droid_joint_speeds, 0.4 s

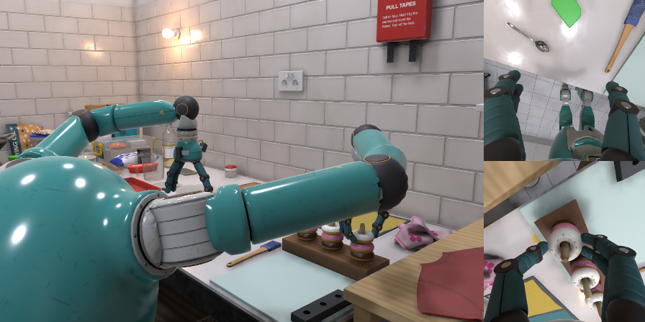R joints 115 74 -72 75 97 -95 -113, 613 -337 873, 1 1 -100, -77 64 0, 48, tips 0 -33 145, 12 32 146, -12 32 146. L joints 131 64 -76 100 -72 97 -24, 509 134 940, 0 0 -100, 0 -100 0, 126, tips 0 75 145, 12 -74 147, -12 -74 147. Torso joints 326. Base. Camera -360 -654 1246, 81 56 -19, 57 -82 -2

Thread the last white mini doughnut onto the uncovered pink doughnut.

[-0.02, 0.00, 0.00, 0.00, -0.01, 0.02, 0.00, 0.58, 0.000, -0.016, 0.002, 0.000, 0.012, -0.001, 0.000, 0.013, 0.001, 0.00, 0.00, 0.00, 0.00, 0.00, 0.00, 0.00, 0.00, 0.000, 0.000, 0.000, 0.000, 0.000, 0.000, 0.000, 0.000, 0.000, 0.000, 0.000, 0.000, 0.000]
